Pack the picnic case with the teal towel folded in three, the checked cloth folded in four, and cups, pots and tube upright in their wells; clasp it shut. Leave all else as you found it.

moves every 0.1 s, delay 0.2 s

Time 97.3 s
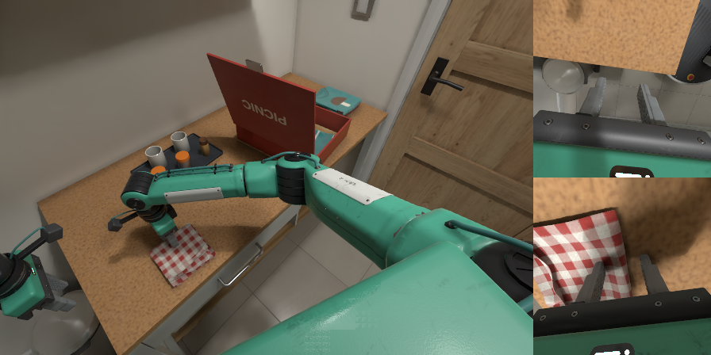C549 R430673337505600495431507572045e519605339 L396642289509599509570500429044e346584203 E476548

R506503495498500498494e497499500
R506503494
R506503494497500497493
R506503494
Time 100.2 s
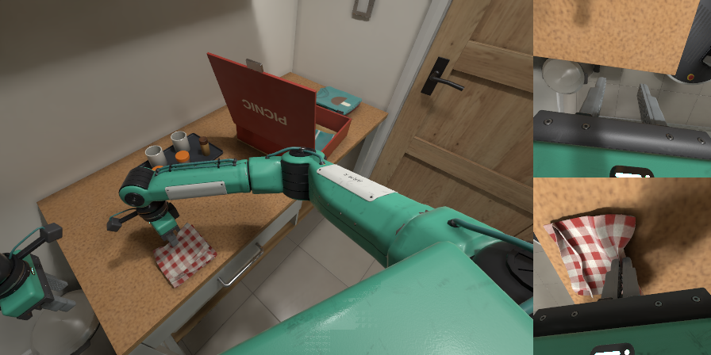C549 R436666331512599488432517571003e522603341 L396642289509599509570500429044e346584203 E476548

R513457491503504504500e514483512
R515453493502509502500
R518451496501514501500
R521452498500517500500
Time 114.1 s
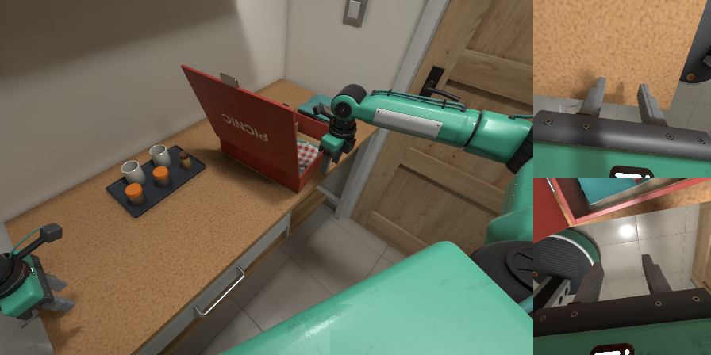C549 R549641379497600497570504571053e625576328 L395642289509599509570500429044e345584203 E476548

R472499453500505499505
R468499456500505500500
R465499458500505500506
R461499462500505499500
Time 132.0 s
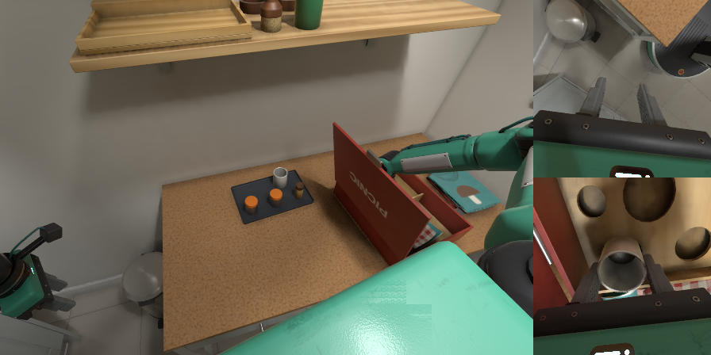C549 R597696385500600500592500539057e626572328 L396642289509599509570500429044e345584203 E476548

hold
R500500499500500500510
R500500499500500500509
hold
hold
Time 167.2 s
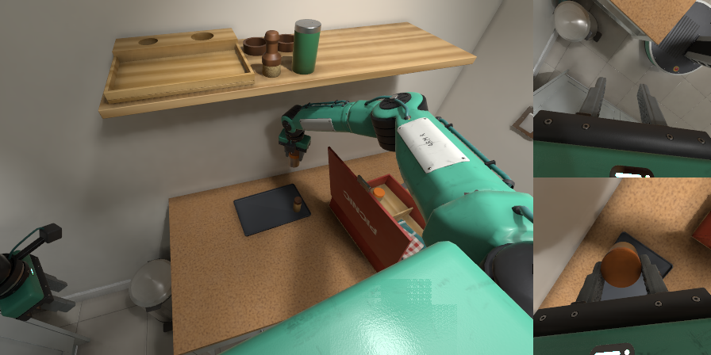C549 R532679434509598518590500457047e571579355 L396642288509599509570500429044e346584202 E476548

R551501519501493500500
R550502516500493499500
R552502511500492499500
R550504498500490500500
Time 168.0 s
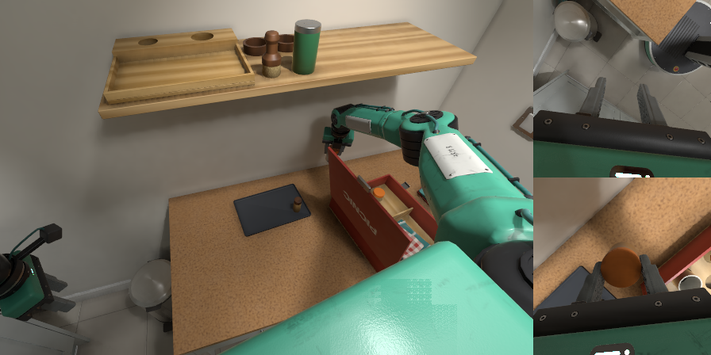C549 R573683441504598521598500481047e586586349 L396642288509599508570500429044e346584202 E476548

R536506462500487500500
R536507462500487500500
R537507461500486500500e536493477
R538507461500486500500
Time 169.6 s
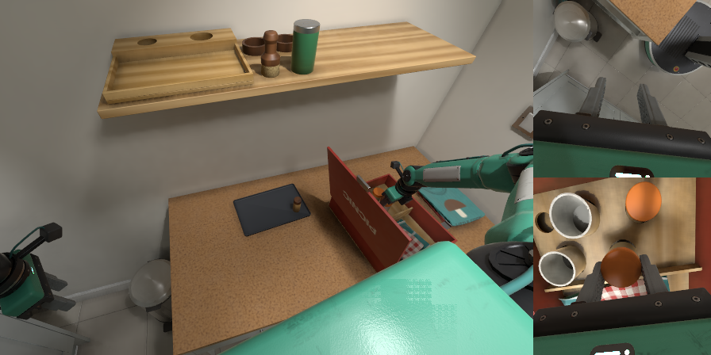C549 R621709395492598519592500539047e628584323 L395642289509599508570500429044e345584202 E476548

hold
hold
hold
R499498499
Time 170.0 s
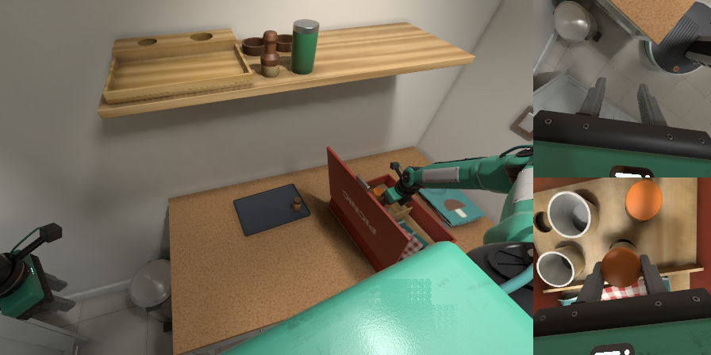C549 R620709395492598519592500539047e627585323 L395642289509599509570500429044e345584203 E476548

R499498499
R499498499
hold
hold
hold
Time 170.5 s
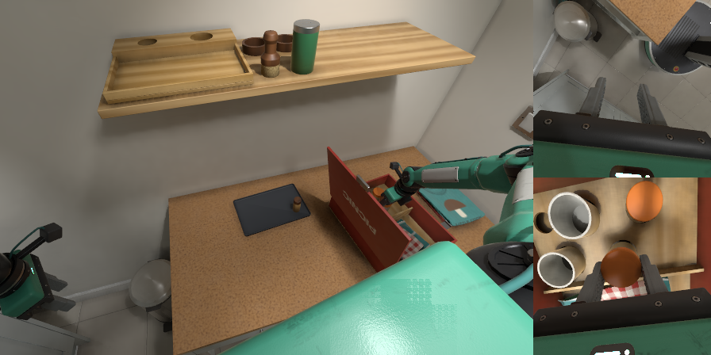C549 R620709395492598519592500539047e627585323 L395642289509599509570500429044e345584203 E476548

R500503498
R500508497
R500510497
R500508498
R500508499
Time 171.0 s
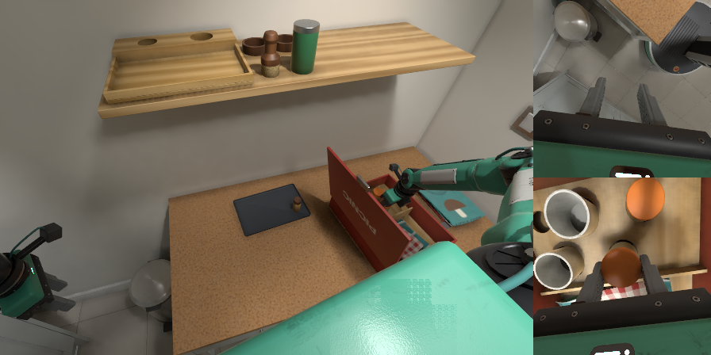C549 R620712395492598519592500539047e627587324 L395642289509599509570500429044e345584203 E476548

R500508499
R499509498
R499509499
R500510499
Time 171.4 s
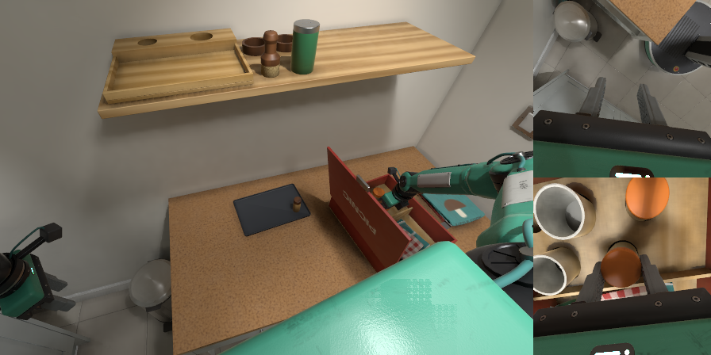C549 R621716395492598519592500539047e624590324 L395642289509599509570500429044e345584203 E476548

R500509499
R499505499
hold
hold
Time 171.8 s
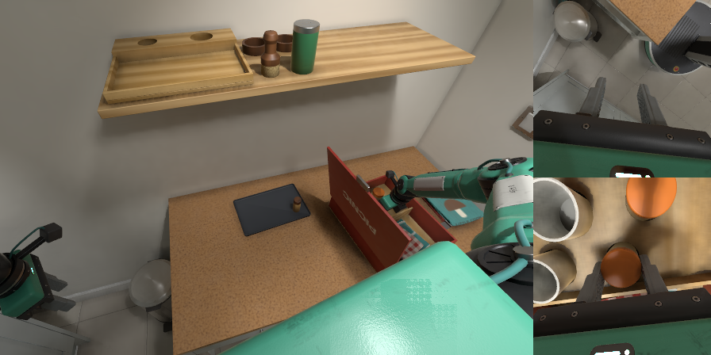C549 R620720395492598519592500539047e622595324 L395642289509599509570500429044e345584203 E476548

R500500498500500500510
R500500498500500500508
R500499499
hold
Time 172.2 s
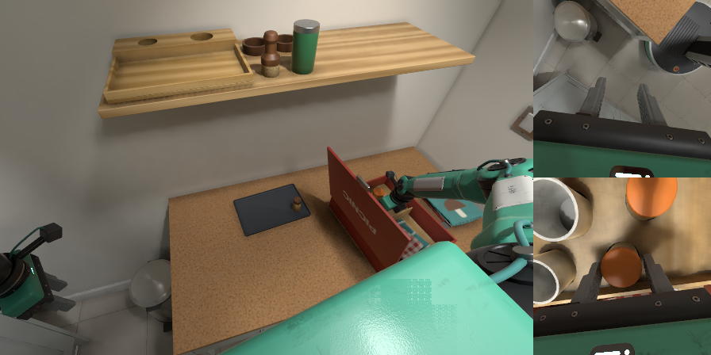C549 R620721395492598519592500539057e622595324 L395642289509599509570500429044e345584203 E476548

R500491499
R500480499
R500467500
R498457500e517465497
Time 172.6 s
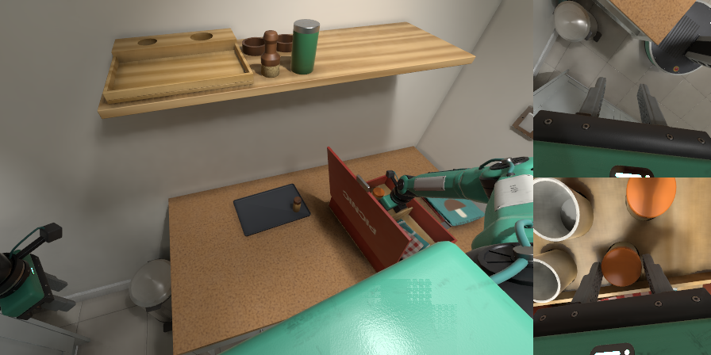C549 R620719395492598519592500539055e622594324 L396642289509599508570500429044e345584203 E476548

R494453504500501500500
R485454513500502500500
R475462523500504500500
R468474531501506500500
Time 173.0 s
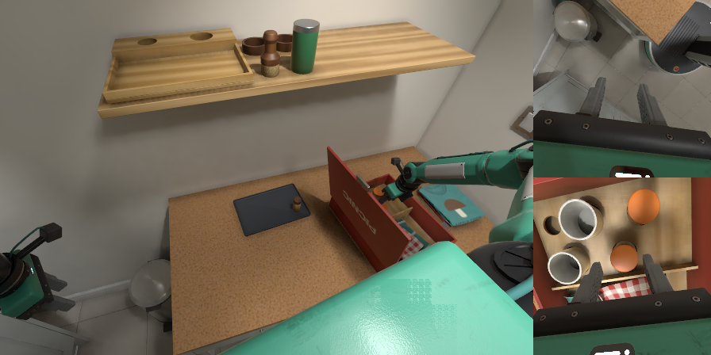C549 R619701397492598520592500538055e629581323 L395642289509599509570500429044e345584203 E476548

R464483535502507499500
R462487537502508499500e472504527
R462488536501508500500e469504527
R462488536501507500500e466506527
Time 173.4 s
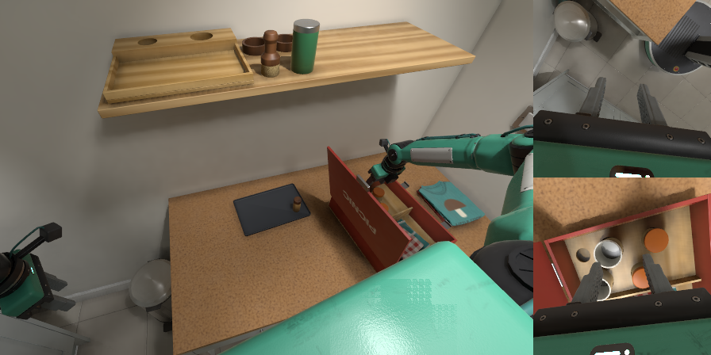C549 R605692410495597522595498530055e626578327 L395642289509599508570500429044e345584203 E476548

R462488536502507499500
R463487536502507499500
R462487536502507499500
R462488535502508499500
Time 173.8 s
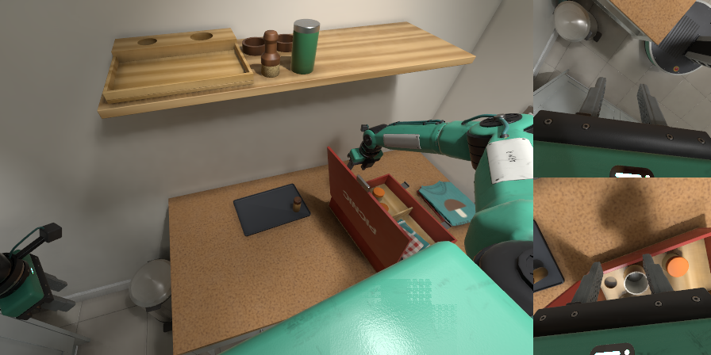C549 R590687426498597524598497519055e613580338 L396642289509599509570500429044e345584202 E476548

R461489534502508499500e449509522
R460488532502508500500e445509522
R457489524502509500500
R456491511503513499500
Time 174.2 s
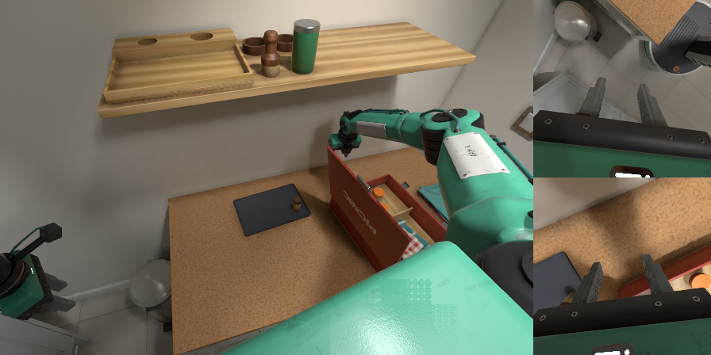C549 R573683441502597526600496508055e595583347 L396642289509599509570500429044e345584202 E476548

R455493497504516498500
R455493487504517498500
R454495480504518499500e481487507
R453495478504519499500e475488508
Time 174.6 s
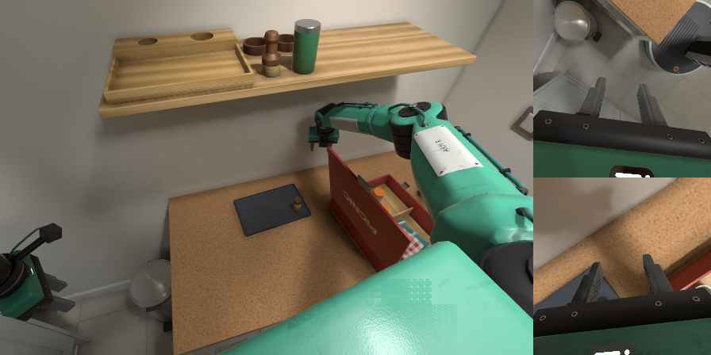C549 R555680445509595529599495488055e580583352 L396642288509599508570500429044e346584202 E476548

R454496478503519499500e471493507
R454497478503519499500e469497505
R462500476503518499500e472500504
R472503474504518499500e478501502
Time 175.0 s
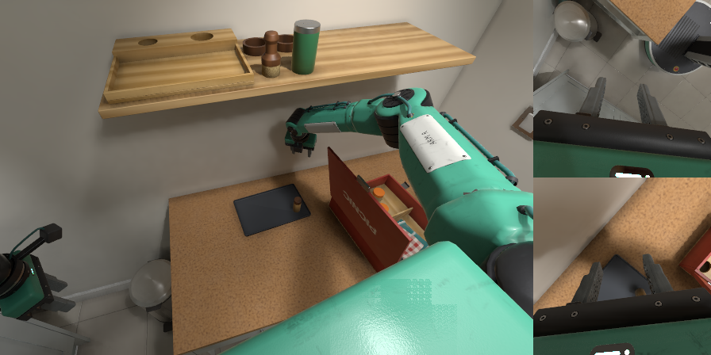C549 R535679437518594530592494462055e572577355 L396642289509599509570500429044e345584202 E476548

R487509472504519499500e484503501
R499514471503519499500
R508518469503519499500
R514520468503518499500
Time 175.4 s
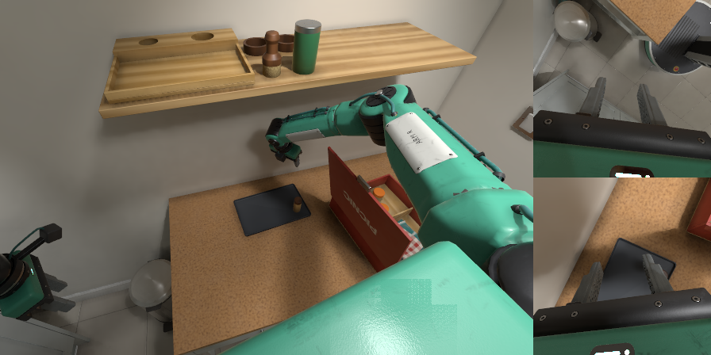C549 R526681426528591529579495438055e565576356 L396642288509599509570500429044e346584202 E476548

R518522468503518499500e509518496
R519522467503519499500e510520495
R517524470503517499500
R513527476503513499500
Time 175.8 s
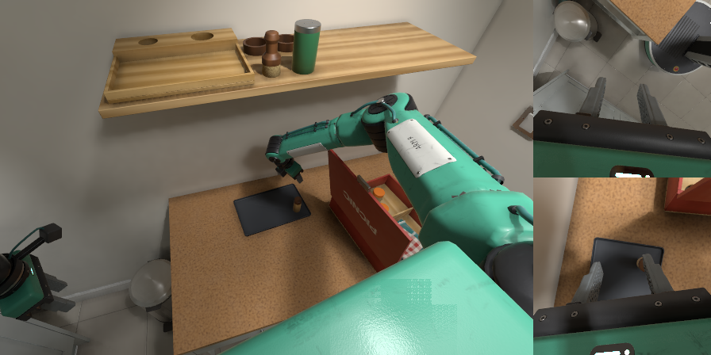C549 R531690413537590524559497419055e567580355 L396642289509599509570500429044e346584202 E476548

R509529483502509500500
R504527492
R501519498500501500500
hold
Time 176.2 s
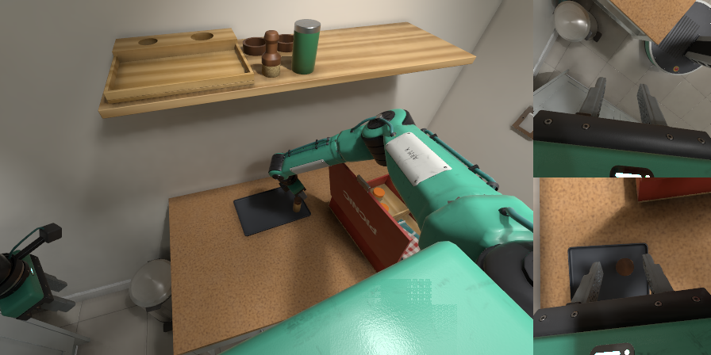C549 R536702404542588521544500410055e568588353 L396642289509599509570500429044e346584202 E476548

R501501499
hold
R501499499
hold
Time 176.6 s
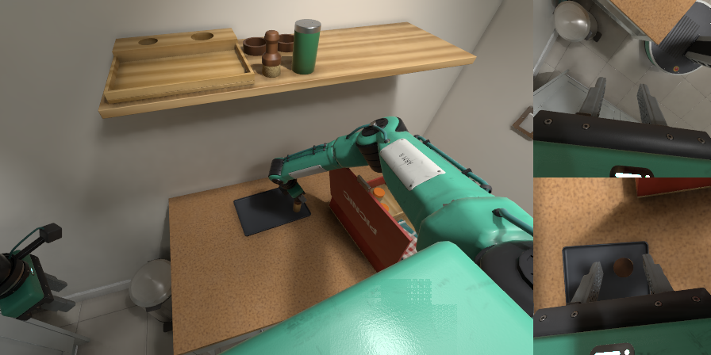C549 R536706404542588520544500410055e566592352 L396642289509599509570500429044e346584202 E476548

hold
R501499499
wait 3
R500509499
R500519500e484516496
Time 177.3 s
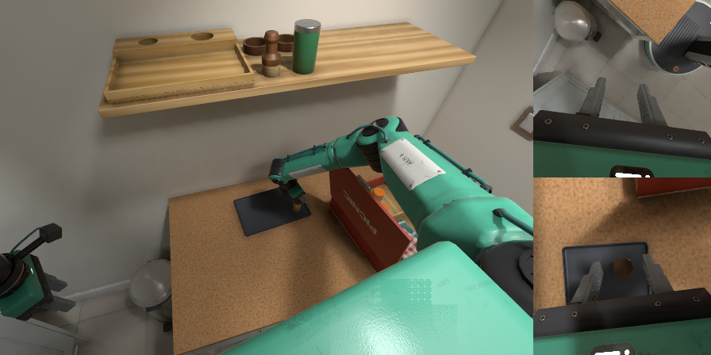C549 R536706404542588521544500410055e566592352 L396642289509599509570500429044e346584202 E476548

R499524499e481519494
R500522499
R500518498
R501513499
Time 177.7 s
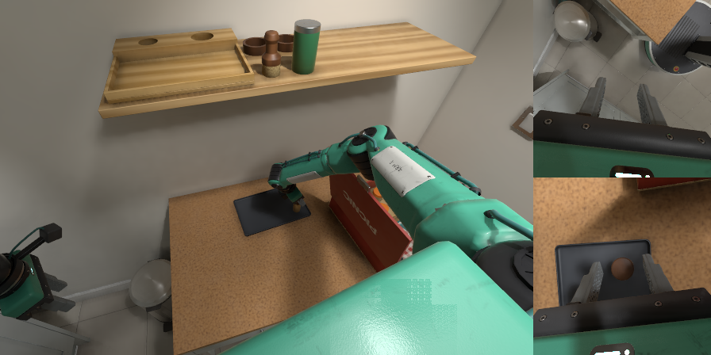C549 R536714404542588520544500410055e562597350 L396642289509599509570500429044e346584202 E476548

R501506500
R501502499
hold
R500499499500500500469
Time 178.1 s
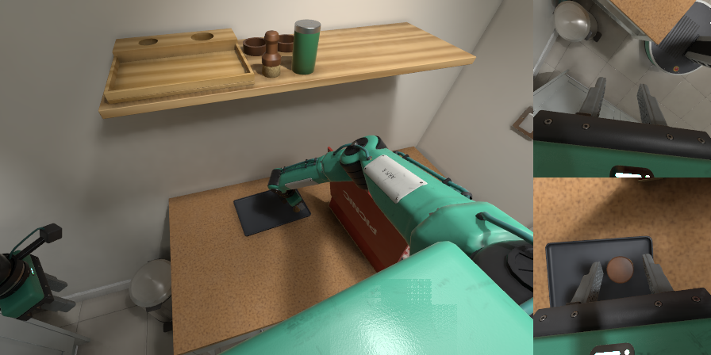C549 R536719404542588520544500410055e559602348 L396642289509599509570500429044e346584202 E476548

hold
hold
hold
R501497499
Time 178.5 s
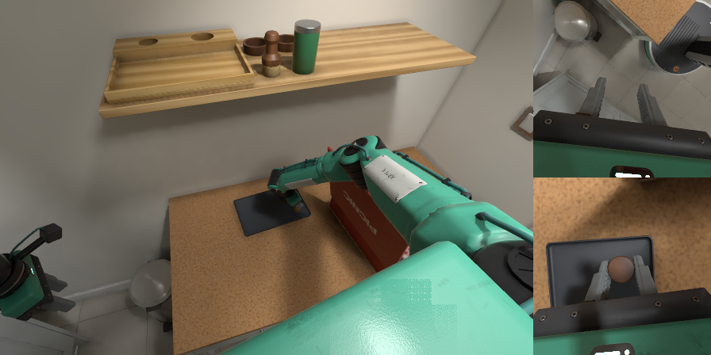C549 R535719404542588520544500410031e559602348 L396642289509599509570500429044e346584202 E476548

R501486500
R500473504501499500490
R496463513500495500500
R492459523500491500500e501475510
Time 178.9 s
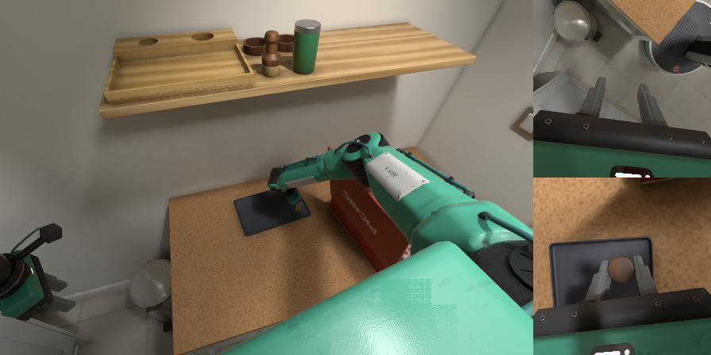C549 R535715405542588521545500410031e560601349 L396642289509599509570500429044e346584202 E476548

R488461535500487500500e493479508
R485466541500483500500e488486505
R489468544500481500500e491490503
R499469543501481500500e496490504
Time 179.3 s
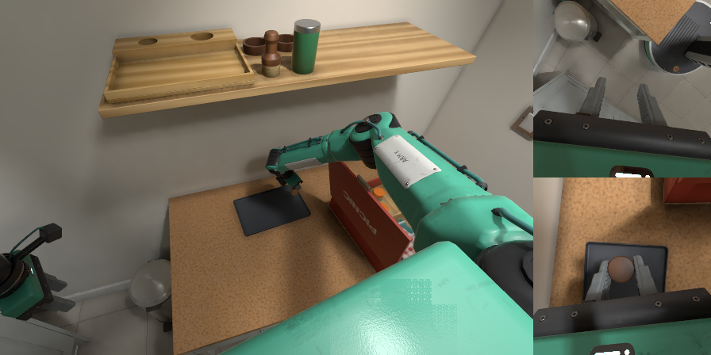C549 R531699416538588527558500418031e562590353 L396642289509599509570500429044e345584202 E476548

R514471540501481500500
R528473535500481500500
R539476530500481500500
R544479526500482500500e532490497
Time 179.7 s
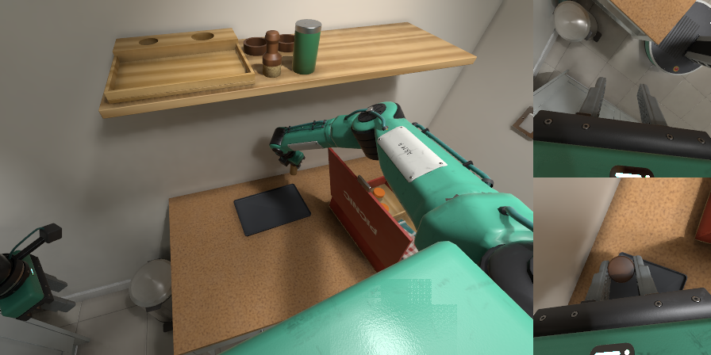C549 R533687434530588537578499437031e563585354 L396642288509599509570500429044e346584202 E476548

R546480524501482500500e531490497
R545480524501482500500e528493495
R546481522500482500500e526497494
R545481520500481500500e524501494
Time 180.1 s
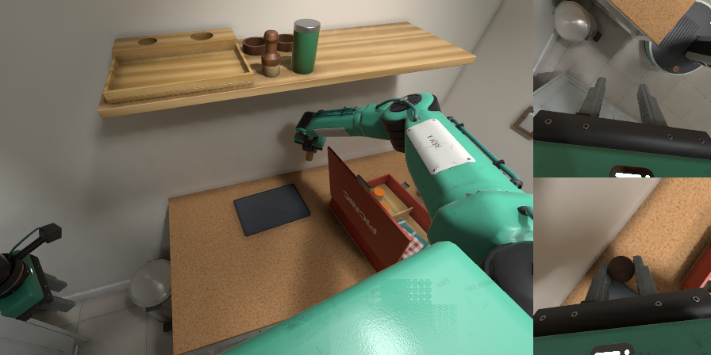C549 R550679446519588543592500460031e576579354 L396642288509599509570500429044e345584202 E476548

R539486511500481500500e525501491
R531492500501481500500e527501490
R521497492501480500500e526501490
R513499487500480500500
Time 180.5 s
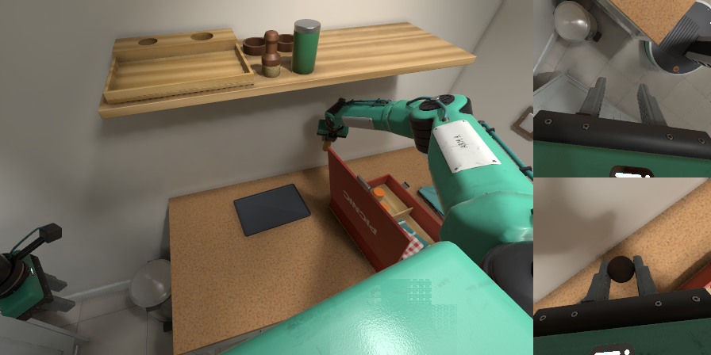C549 R567673453506588546599500486031e589578350 L396642288509599509570500429044e345584202 E476548

R508502484500480500500
R507504481500480500500
R506506478500480500500
R505506476500481500500
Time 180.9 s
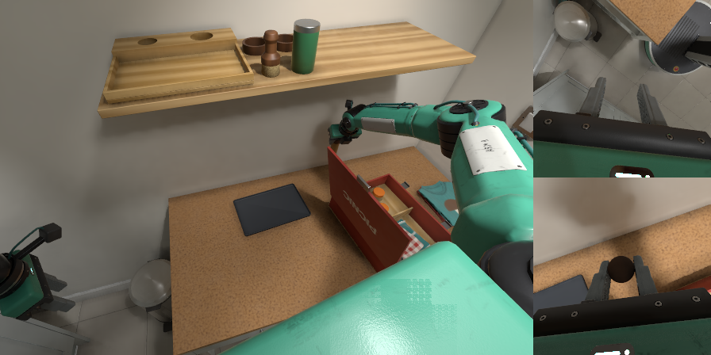C549 R573673448493588547599500516031e600578346 L396642289509599509570500429044e345584202 E476548

R505507474500480500500
R504507474500480500500
R504507474500480500500
R504507475500480500500
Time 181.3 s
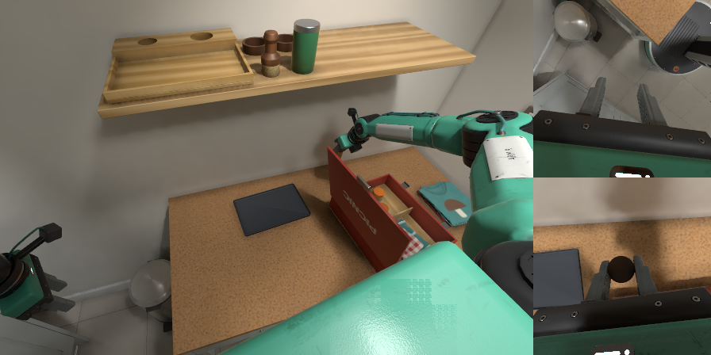C549 R575676438480588542590500543031e610579339 L396642289509599509570500429044e345584202 E476548

R505507475500480500500
R505507474500480500500
R505507474500480500500e509504490
R505507473500480500500e508503491
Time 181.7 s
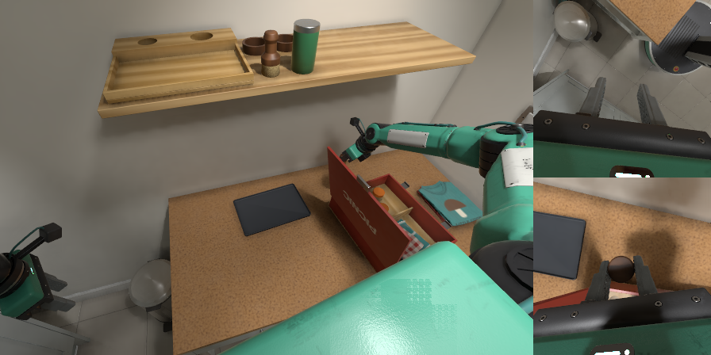C549 R577680428469588535574500567031e617582334 L396642289509599509570500429044e345584202 E476548

R505506474500480500500e507504492
R505507473500480500500e506505493
R506507474500480500500
R506508474500480500500
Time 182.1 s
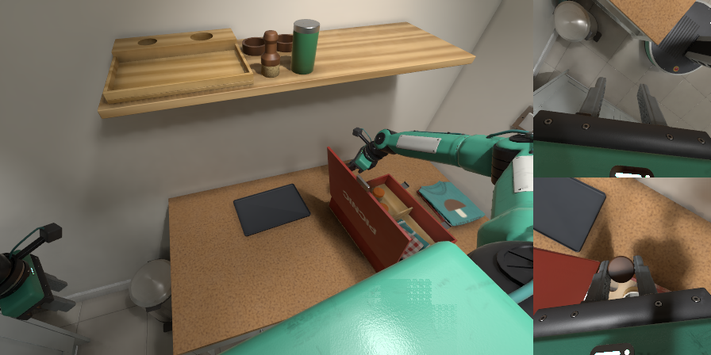C549 R579683418460588524552500586031e622584329 L396642289509599508570500429044e345584202 E476548

R506508474500481500500
R506508475500481500500
R505510477500481500500
R504515480501482500500
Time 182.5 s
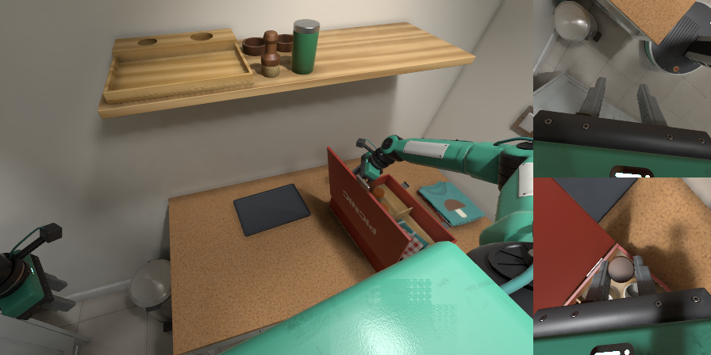C549 R582687407454588512526500597031e625585326 L396642289509599509570500429044e345584202 E476548

R503527485500489500500
R502536490
R500535494500499499500e482522506
R500526497e485517505
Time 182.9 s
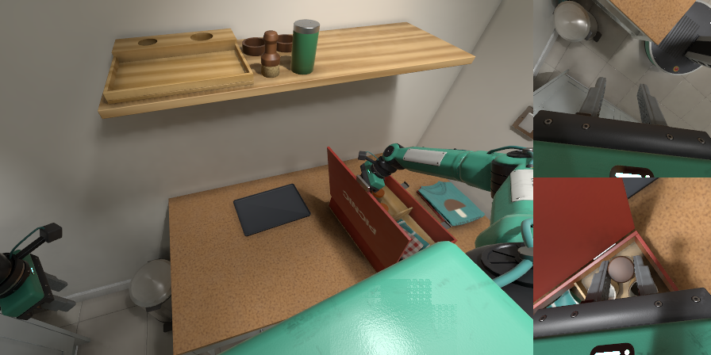C549 R584696400453588502505500600031e623590325 L395642289509599509570500429044e345584203 E476548

R500513499e490510504
R500504498
hold
hold
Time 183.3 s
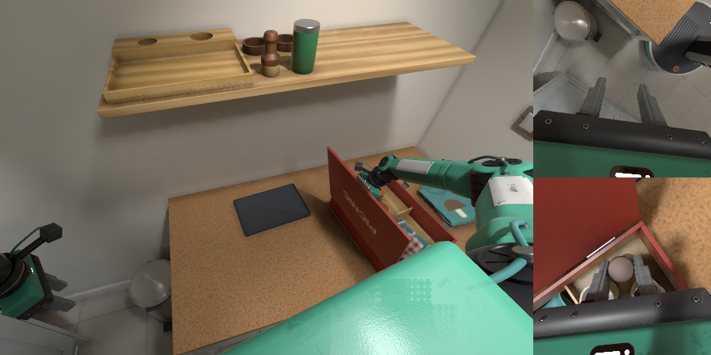C549 R584706399453588502505500600031e618597327 L396642289509599508570500429044e345584202 E476548

hold
hold
R498504502
R496510505
R497511503
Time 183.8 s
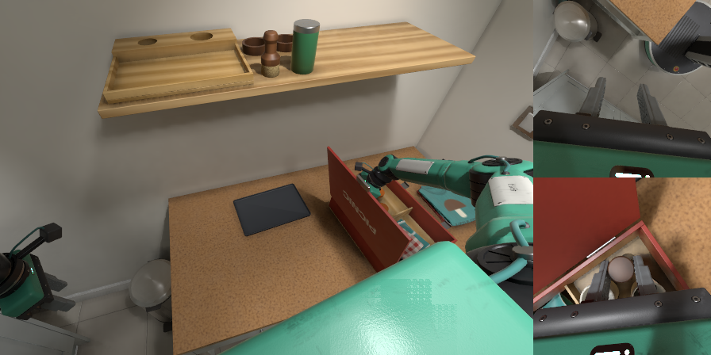C549 R584706399453588502505500600031e618597327 L396642289509599509570500429044e345584203 E476548

R499509501
R500508499
R499508498
R500509498
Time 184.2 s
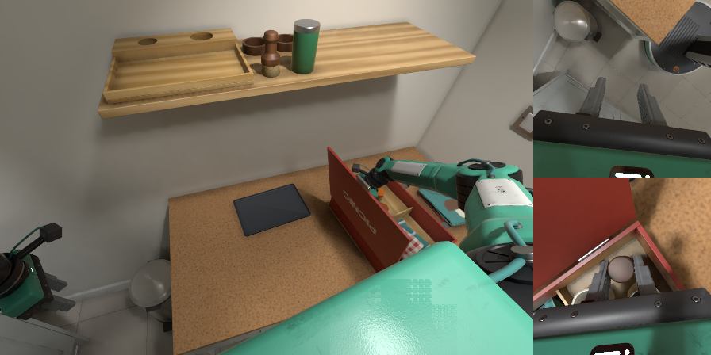C549 R583710401453588502505500600031e614602328 L396642289509599508570500429044e345584202 E476548

R500511499
R500511499
R500510499
R500506498
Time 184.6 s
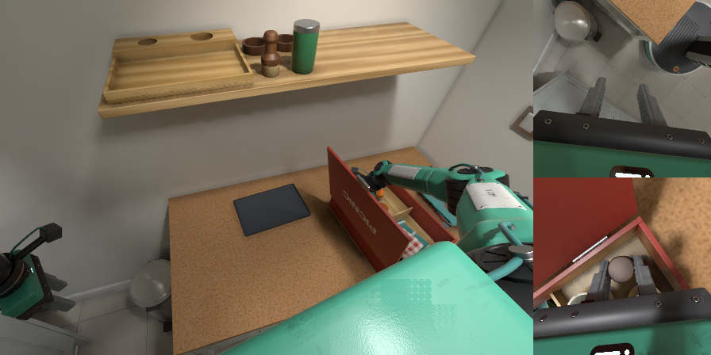C549 R583715401453588502505500600031e610606329 L396642289509599509570500429044e345584203 E476548

hold
hold
R500500498500500500510
R500500499500500500508
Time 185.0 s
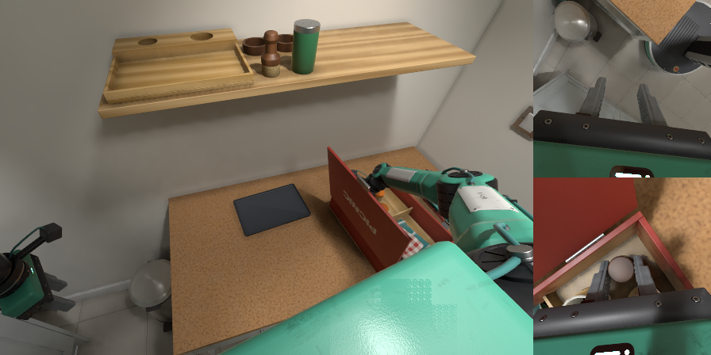C549 R583718401453588503505500600031e608608329 L396642289509599509570500429044e345584203 E476548

hold
hold
R500491499
R500479499
